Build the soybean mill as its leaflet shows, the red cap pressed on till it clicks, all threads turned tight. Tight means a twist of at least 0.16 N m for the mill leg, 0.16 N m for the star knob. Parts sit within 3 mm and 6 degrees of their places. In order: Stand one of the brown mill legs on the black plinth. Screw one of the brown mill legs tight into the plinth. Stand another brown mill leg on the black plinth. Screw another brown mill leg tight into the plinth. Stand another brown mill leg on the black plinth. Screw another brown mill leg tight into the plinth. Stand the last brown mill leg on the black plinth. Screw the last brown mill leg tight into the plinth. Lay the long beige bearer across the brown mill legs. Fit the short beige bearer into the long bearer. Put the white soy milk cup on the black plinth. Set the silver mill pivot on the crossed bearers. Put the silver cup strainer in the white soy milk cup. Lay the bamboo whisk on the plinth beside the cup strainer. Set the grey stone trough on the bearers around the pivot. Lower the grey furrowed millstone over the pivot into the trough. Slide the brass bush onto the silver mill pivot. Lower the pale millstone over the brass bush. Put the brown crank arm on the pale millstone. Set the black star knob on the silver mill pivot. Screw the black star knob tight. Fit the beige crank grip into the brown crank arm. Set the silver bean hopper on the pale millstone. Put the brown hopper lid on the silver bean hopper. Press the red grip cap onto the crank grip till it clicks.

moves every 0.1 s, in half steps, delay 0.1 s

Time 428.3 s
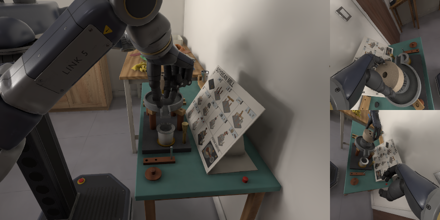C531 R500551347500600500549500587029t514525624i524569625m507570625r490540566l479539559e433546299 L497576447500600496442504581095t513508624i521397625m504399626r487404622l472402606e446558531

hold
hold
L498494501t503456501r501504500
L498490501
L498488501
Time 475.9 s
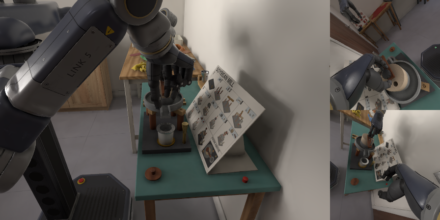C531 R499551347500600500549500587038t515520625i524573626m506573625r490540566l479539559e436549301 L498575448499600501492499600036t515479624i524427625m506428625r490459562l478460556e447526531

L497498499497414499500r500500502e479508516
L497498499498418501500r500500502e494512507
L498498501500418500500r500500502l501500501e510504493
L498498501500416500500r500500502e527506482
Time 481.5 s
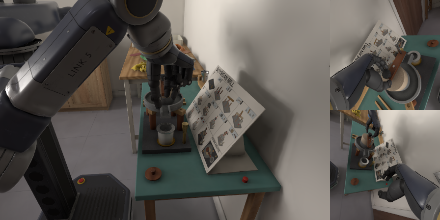C531 R500551347500600500549500587038t515520625i524573626m506573625r490540566l479539559e436549301 L497575448499600500410499544036t515479624i524428625m506428625r490460565l478461558e445530533

L498500501502396499500
L497500499503390501500e570456401
L497498499503388501500e560448393
L497498499503412501500e538454413
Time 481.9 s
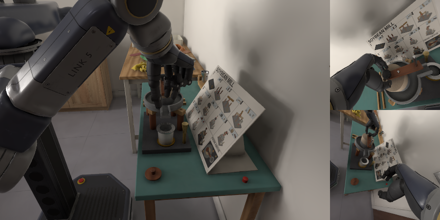C531 R500551347500600500549500587038t515520625i524573626m506573625r490540566l479539559e436549301 L498575448500600499405499468036t515479624i524428625m506428625r490460566l479461559e459524517

L496498502502458499500
R497498503
L496498506501498502500
hold
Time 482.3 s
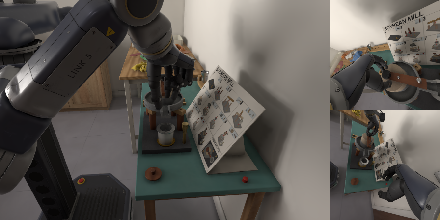C531 R500551347500600500549500587038t515520625i524573626m506573625r490540566l479539559e436549301 L498575448501600500425500434036t515479624i524428625m506428625r490460566l479461559e464519507

hold
hold
L498500501
L498502501
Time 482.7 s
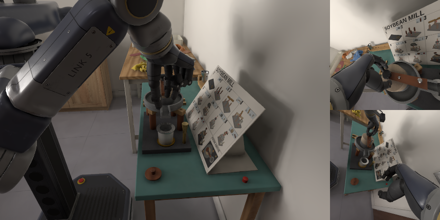C531 R500551347500600500549500587038t515520625i524573626m506573625r490540566l479539559e436549301 L498575448500600500425500433036t515479624i524428625m506428625r490460566l479461559e464518506

hold
hold
hold
L496498502500504500500t500492500i500508500m500508500
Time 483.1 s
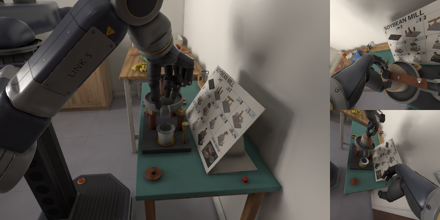C531 R500551347500600500549500587038t515520625i524573626m506573625r490540566l479539559e436549301 L498575448500600500425500433036t515479624i524428625m506428625r490460566l479461559e465519506

L496498502500510500500t500497500i500502500m500502500
L499498503499526498500t501484497i499507499m500508498r500500498l500499499
L497500503500546500500t502472490i498513496m500513494r500500497l500500497e477502543
L497500503500576500500t504462483i498519493m499519491l501500497
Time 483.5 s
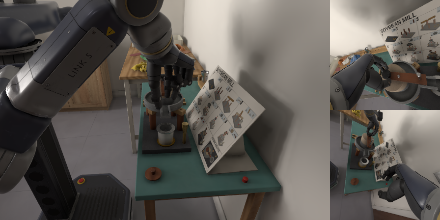C531 R500551347500600500549500587038t515520625i524573626m506573625r490540566l479539559e436549301 L498575448500600500419500441028t516474624i524431625m506431625r490460566l479461559e463519509

L497500503498598501500t503465484m499518492r500500497l501500497e441524594
L497498503498602501500t503464484i497521493m499520492r500500497l501499498
L497498503499600498500l500500498e437540576
L499498503497594499500r500500497l500500498
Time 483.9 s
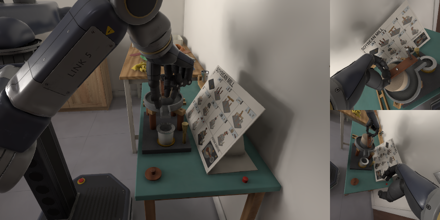C531 R500551347500600500549500587038t515520625i524573626m506573625r490540566l479539559e436549301 L497576448499600501401499513023t516471624i524433625m505433624r490460561l479460555e452524526

L498500501498590501500t503464483l500500498e462552543
L498500501498588501500
L499500503497586499500r500499498l500499498
L501500502499588498500e515554494
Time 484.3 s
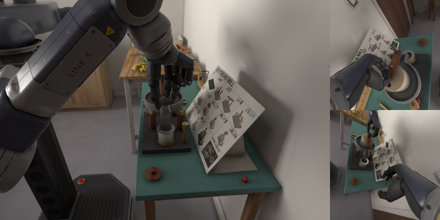C531 R500551347500600500549500587038t515520625i524573626m506573625r490540566l479539559e436549301 L498576448499600500431499573023t516471624i523433625m505433625r490460559l479460553e444534535

L501500502500594500500
L500500500500602500500t502464483r500499499l500499499e548536459
L498500501500608500500
L497500499500610500500e569506428
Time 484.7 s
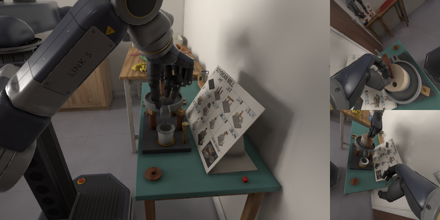C531 R500551347500600500549500587038t515520625i524573626m506573625r490540566l479539559e436549301 L498576448500600500498500600023t517471624i523433625m505433625r490459557l478459552e450545531

L497500499500612500500t501464483r499499499
L497500499502612499500e567476409
L497498499502588499500e548460431
L497498499502542499500
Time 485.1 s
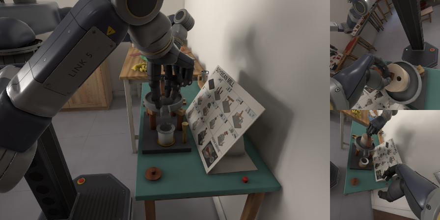C531 R500551347500600500549500587038t515520625i524573626m506573625r490540566l479539559e436549301 L498576448500600499571500570023t516471624i523433625m505433625r490458556l478459551e464544515

hold
hold
hold
Lt500472489i499516495m500514494r500499499
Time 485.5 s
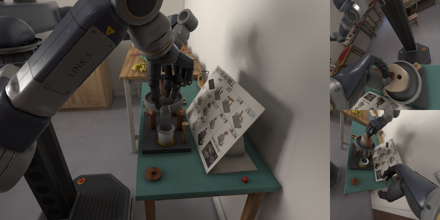C531 R500551347500600500549500587038t515520625i524573626m506573625r490540566l479539559e436549301 L498576448500600500578500562023t516471624i523433625m505433625r490458556l478459551e466541511

L498498501500494500500t500490498i500505499m500505499r500499500
L498498501500474500500t500501500i500499500m500499500r500501500e491500519
L496498502500450500500t500502500i499498500m500498500r500501500
L496500502500422500500t500502500i499496500m500497500e458504564
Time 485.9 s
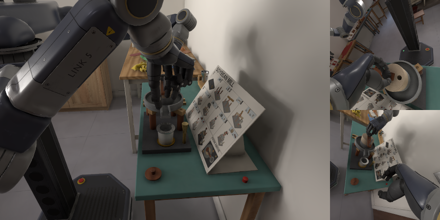C531 R500551347500600500549500587038t515520625i524573626m506573625r490540566l479539559e436549301 L498575448500600500569500573027t515474624i523432625m505432625r490458556l478459551e465541513

L497500503500400500500t501503500i499496500m500496500
L495498504500390500500t500505500i500495500m501497500r500501502l500500503e432494578
L496496502499390498500t500504500i501498500r500501506l500501503e431474567
L496498502499396498500i501500500r500501505l501502506
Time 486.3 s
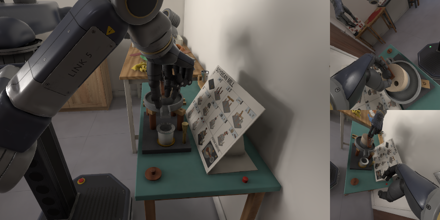C531 R500551347500600500549500587038t515520625i524573626m506573625r490540566l479539559e436549301 L498575448499600501500499600035t516478624i523427625m505428625r490459557l478459552e453541528

L496500502499404498500e449440533
L498500501499410498500r500500502l500500503e466442517
L497500499497414499500r500500502l500500502e490474502
L497498499497416499500r500500502l500500502e514508492
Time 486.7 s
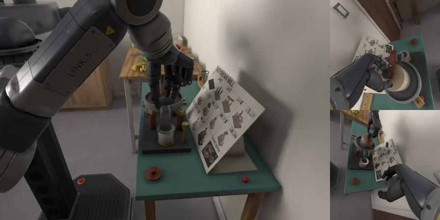C531 R500551347500600500549500587038t515520625i524573626m506573625r490540566l479539559e436549301 L498576448500600501441499581036t515479624i523427625m506428625r490460562l479461557e442529536

L497498499500414500500r500500502e540528476
L498498501500410500500r500500502e552508460
L500500500500402500500r500500502
L497500499500394500500
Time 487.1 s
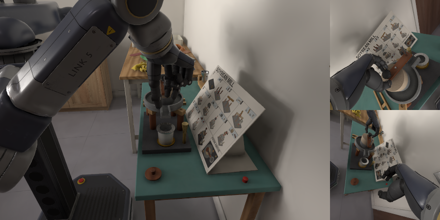C531 R500551347500600500549500587038t515520625i524573626m506573625r490540566l479539559e436549301 L498576448500600499402500519036t515479624i523427625m506428625r490460565l478461559e449531531

L497498499503388501500e572456401
L498498501503388501500e560448388
L498498501503414501500e537456414
L496498502503458501500
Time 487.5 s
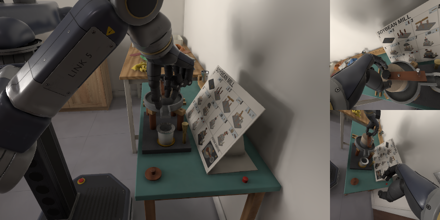C531 R500551347500600500549500587038t515520625i524573626m506573625r490540566l479539559e436549301 L498576447500600499418500442036t515479624i523427625m506428625r490460566l478461559e462521512

hold
L497500503500498500500
hold
L498498501
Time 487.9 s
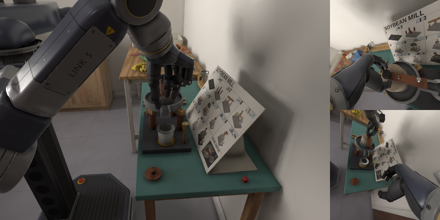C531 R500551347500600500549500587038t515520625i524573626m506573625r490540566l479539559e436549301 L498575448500600500425500433036t515479624i523427625m506428625r490460566l478461559e464519506

L498498501500502500500t500492500i500508500m501508500
L497500503500504500500t500489500i500511500m501511500
L497500503500516500500t500497500i500501500m500501500
L496500502500536500500t501485496i499505498m499506497r500500498l501500499
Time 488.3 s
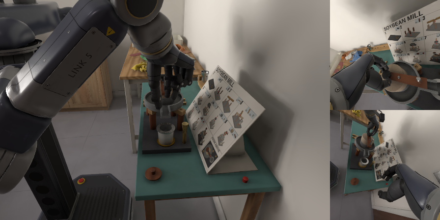C531 R500551347500600500549500587038t515520625i524573626m506573625r490540566l479539559e436549301 L498575448500600500423500436026t515475625i524434626m507433626r490460566l478461559e464519507

L496500502500562500500t503469488i498512495m499513493r500500497l501500497e469504555
L497500503500590500500t504462483i498519493m499519491
L497498503500602500500r500500497e439534595
L497498503498602501500t503463483i498520493m500520491r500500497l500500498e435540585
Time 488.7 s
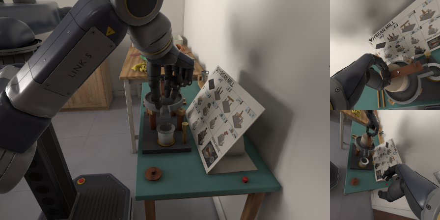C531 R500551347500600501549500587038t515520625i524573626m506573625r490540566l479539559e436549301 L498576448499600501401500485023t517471623i524433625m505433625r490460563l479461557e458521519

L499498503498598501500l500500498e439540570
L499498503497592499500r500500497l500499498
L498498501497586499500r500499497l501499498e471554533
L498498501497586499500
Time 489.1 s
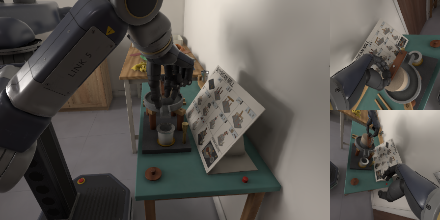C531 R500551347500600500549500587038t515520625i524573626m506573625r490540566l479539559e436549301 L498576448499600501416499554023t516471624i525434625m507433624r490460560l479460554e445530534

Re503498501 L501498502500588500500i496519494r500499498l500499498e506554499
L501498502500592500500e524546485
L500498500500598500500
L498500501500604500500m498520492r500499499l500499499e553534453
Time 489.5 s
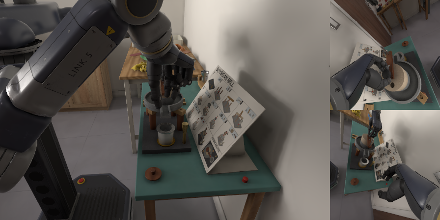C531 R500551347500600500549500587038t515520625i524573626m506573625r490540566l479539559e436549301 L498576448499600500468499595023t516471624i525434625m507433625r490459558l479459552e446541534

L498500501500608500500
L498500501500612500500e567500425
L497500499500612500500i497519493r499499499
L497500499502604499500e560464417
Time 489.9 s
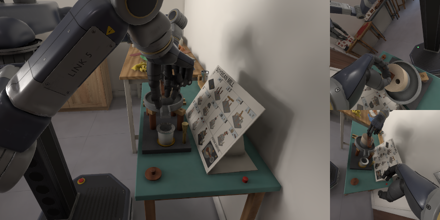C531 R500551347500600500549500587038t515520625i524573626m506573625r490540566l479539559e436549301 L498576448500600500548501588023t517471624i524434625m505434625r490458557l478458551e459546522

L497498499502566499500
L498498501502524499500e512482477
hold
Lt501463483
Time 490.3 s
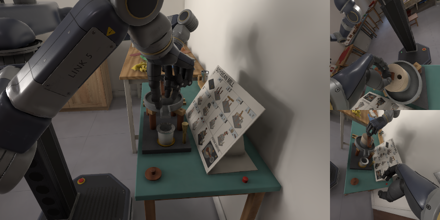C531 R500551347500600500549500587038t515520625i524573626m506573625r490540566l479539559e436549301 L498576448500600499578501562023t517471624i524434625m505434625r490458556l478458551e466541511

Lt500473490i498514496m501513495
L496498502502498499500t500491498i499505499m500505499
L496498502500492500500t500501500i500499500m500499500
L497500503500474500500t500502500i500498500m499498500
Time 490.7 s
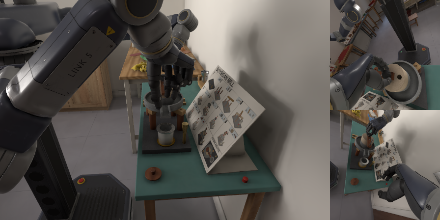C531 R500551347500600500549500587038t515520625i524573626m506573625r490540566l479539559e436549301 L498576448500600500578500563024t517472624i524433625m505433625r490458556l478458551e466541511

L499500503500452500500t500502500i500497500m500497500e477504538
L497500503500424500500t500503500i500496500m500496500
L497500503500400500500t500505500i500495500m501496500r500501502l500502503e441502579
L497498503499390498500t499504500r500502506l500501503
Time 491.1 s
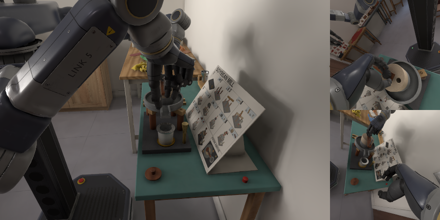C531 R500551347500600500549500587038t515520625i524573626m506573625r490540566l479539559e436549301 L498576448500600501542500591032t517476624i524429625m505429626r490458556l478458551e461542519

L496498502499390498500t499502500i499499500r500500505l500501504e431476567
L496498500499396498500m501500500r500501503
L496498500499404498500t499500500r500500502l501502504e449436533
L496498500499410498500r500500502e468446516
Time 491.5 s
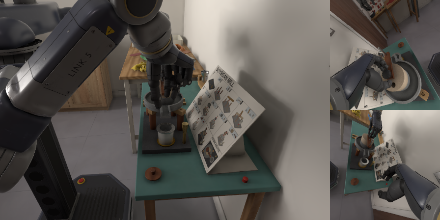C531 R500551347500600500549500587038t515520625i524573626m506573625r490540566l479539559e436549301 L498576448500600501463499593037t516479624i524427625m506427626r490459562l478459556e446536534

L496500500498414501500r500500502l501501503e490472502
L497500499498416501500r500500502e511490491
L498498501500414500500r500500502l500500501e537518475
L500498500499408498500r500500502e554518459
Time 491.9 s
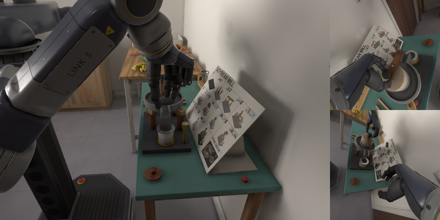C531 R500551347500600500549500587038t515520625i524573626m506573625r490540566l479539559e436549301 L498576448499600500419499558037t515479624i523427625m506428626r490459564l479461559e443528535

L499500498500402500500
L497500499501394502500
L498498501502390499500e570458401
L498498501503388501500e560450393
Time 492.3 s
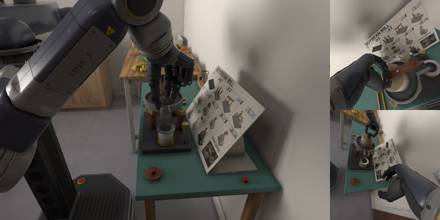C531 R500551347500600500549500587038t515520625i524573626m506573625r490540566l479539559e436549301 L498576448499600499402499478037t515479624i523427625m506428626r490459566l478461559e456527523

L498498501503412501500e538456413
L496498502503458501500
hold
hold
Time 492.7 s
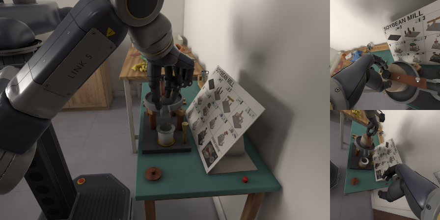C531 R500551347500600501549500587038t515520625i524573626m506573625r490540566l479539559e436549301 L498576447500600500425500434037t515479624i523427625m506428626r490459566l478461559e464519507

L496498502500500500500
hold
hold
L498500501500502500500t500492500i500508500m500509500
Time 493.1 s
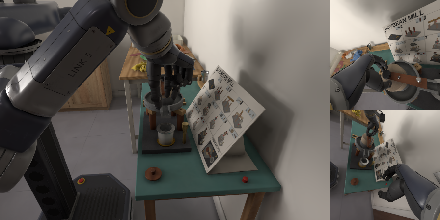C531 R500551347500600500549500587038t515520625i524573626m506573625r490540566l479539559e436549301 L498575448500600500425500434037t515479624i523427625m506428626r490459566l478461559e464519506

L499500503500508500500t500496500i500502500m500503499
L497500503500526500500t501483496i499508498m500508497r500500498l501500499
L497500503500548500500t503471490i499513496m499513494r500500497l501500497e477500543
L497500503500576500500t504462483i498519494m499519492
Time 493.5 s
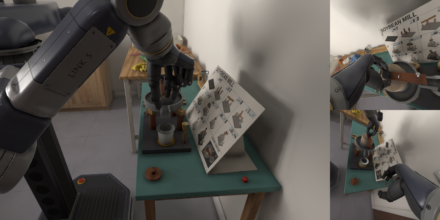C531 R500551347500600501549500587038t515520625i524573626m506573625r490540566l479539559e436549301 L498576448499600500416500445026t516473624i523432625m506432625r490459565l479461559e463519509

L497498503500598500500m499519492r500500497e442526593
L497498503498604501500t503464484i497520494m499520492r500500497l501499498
L497498503497600499500l501499498e434540579
L499498503497594499500i498520493r500500497l501499498e443536560
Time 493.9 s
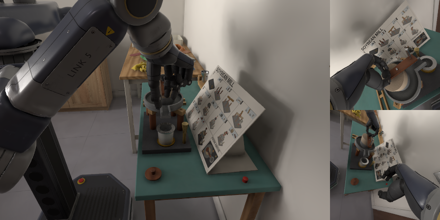C531 R500551347500600500549500587038t515520625i524573626m506573625r490540566l479539559e436549301 L498576448499600501400499504023t516471623i523433625m505433625r490459562l479461556e452524526

L499498503499588498500t503463483m501519492l500500498
L499498503498586501500
L501498502498588501500r500499497l500500498
L499500503500590500500e515550494
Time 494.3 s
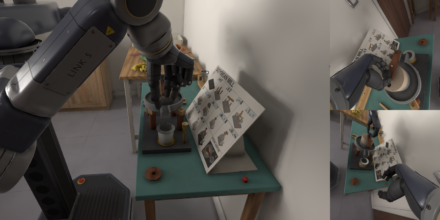C531 R500551347500600500549500587038t515520625i524573626m506573625r490540566l479539559e436549301 L498576448499600501431499573023t516472624i524434625m506433625r490460559l479460553e444535535

L498500501500594500500e530534478
L498500501500600500500t502463483r500499499l500499499
L500498500500606500500e560530443
L500500500500610500500e567510429
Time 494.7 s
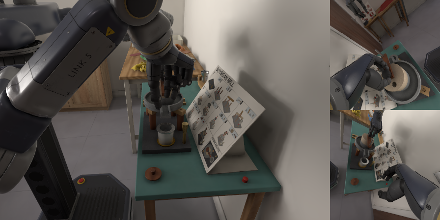C531 R500551347500600500549500587038t515520625i524573626m506573625r490540566l479539559e436550301 L498576448500600501487499599023t516472624i525434625m506433625r490458557l479460552e450545531

L498500501500612500500r499499499l500499499
Re503504501 L497500499500614500500e565474410
L497498499500588500500e548458431
L497498499502542499500
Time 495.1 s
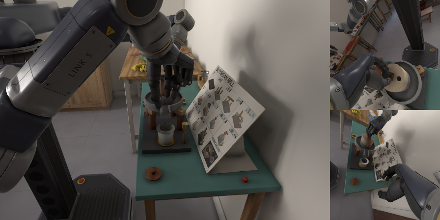C531 R500551347500600500549500587038t515520625i524573626m506573625r490540566l479539559e436549301 L498576448500600499566501575023t515472624i525434625m506433625r490457556l478458551e464544515

hold
L496498502
hold
Lt502477492i498511497m500512496
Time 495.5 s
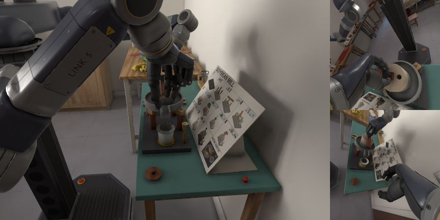C531 R500551347500600500549500587038t515520625i524573626m506573625r490540566l479539559e436549301 L498576448500600499578500562023t515472624i525434625m506433625r489457556l478458551e466541511

L498498501500498500500t500496499i500502499m500502499
L498498501500488500500t500501500i500499500m500499500
L496500502500468500500t500502500i500498500m500498500e487502525
L497500503500442500500t500503500i500496500m500497500
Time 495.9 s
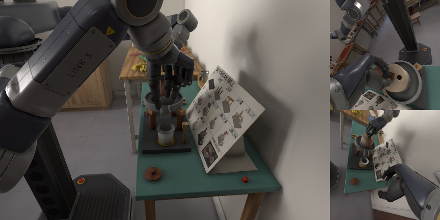C531 R500551347500600500549500587038t515520625i524573626m506573625r490540566l479539559e436549301 L498576448500600500574500568027t515474624i525433625m506432625r489457556l478458551e466541511

L497498503500414500500t500505500i500495500m500495500r500501501l500501501e452504569
L497498503500396500500i499495500m500496500r500501502
L495500504500390500500t500503500i499498500m500499500r500502506l501502505e432484574
L496498502499392498500r500501505l501501504
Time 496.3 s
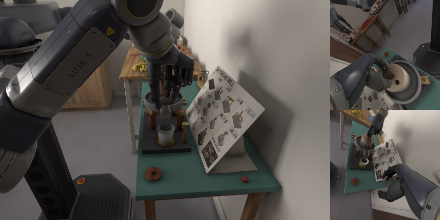C531 R500551347500600500549500587038t515520625i524573626m506573625r490540566l479539559e436549301 L498576448499600501515499599037t515479624i525427625m506427625r490458557l478459552e456542525

L496498502499398498500m500501500l501501506
L497498499499406498500r500500505
L497500499499412498500t500499500l501501504e475446509
L496500500500416500500r500501503l500500502e494470501
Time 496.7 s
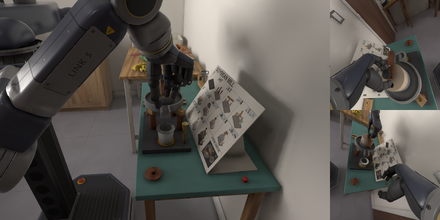C531 R500551347500600500549500587038t515520625i524573626m506573625r490540566l479539559e436550301 L498576448500600501444499583037t515479624i524428625m506428625r490459564l478460558e443532535

L496500500498416501500r500500502l500500501e517498488
L497498499499412498500e543524473
L500498500499406498500e558508453
L500498500500400500500
